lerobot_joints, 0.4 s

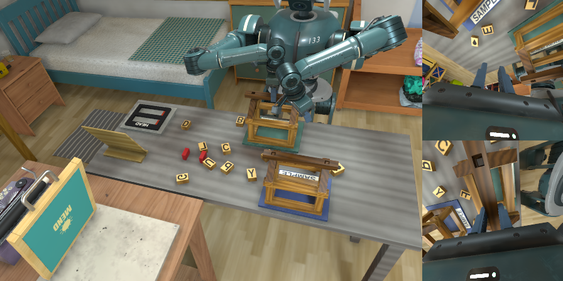R joints 96 24 -77 128 -75 98 13, 274 -47 226, -1 0 -100, -100 -6 1, 24. L joints 128 12 -121 89 -46 96 13, 405 93 264, -26 28 -92, -73 -68 0, 25. Torso joints 434. Base. Camera 1253 183 1001, -62 -35 -70, -38 92 -12
{"right_j1.pos": 96.2, "right_j2.pos": 23.8, "right_j3.pos": -76.9, "right_j4.pos": 128.2, "right_j5.pos": -75.4, "right_j6.pos": 98.4, "right_j7.pos": 12.9, "right_grip.pos": 22, "left_j1.pos": 127.7, "left_j2.pos": 12.5, "left_j3.pos": -121.1, "left_j4.pos": 88.6, "left_j5.pos": -46.2, "left_j6.pos": 95.6, "left_j7.pos": 12.7, "left_grip.pos": 23, "t1.pos": 433.7, "forward.pos": 0.0, "left.pos": 0.0, "turn_left.pos": 0.0}

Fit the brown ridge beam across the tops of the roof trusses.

{"right_j1.pos": 95.6, "right_j2.pos": 24.0, "right_j3.pos": -77.5, "right_j4.pos": 128.6, "right_j5.pos": -76.2, "right_j6.pos": 98.1, "right_j7.pos": 12.9, "right_grip.pos": 0, "left_j1.pos": 127.7, "left_j2.pos": 12.5, "left_j3.pos": -121.1, "left_j4.pos": 88.5, "left_j5.pos": -46.2, "left_j6.pos": 95.6, "left_j7.pos": 12.6, "left_grip.pos": 23, "t1.pos": 433.6, "forward.pos": -0.1, "left.pos": 0.0, "turn_left.pos": 0.0}
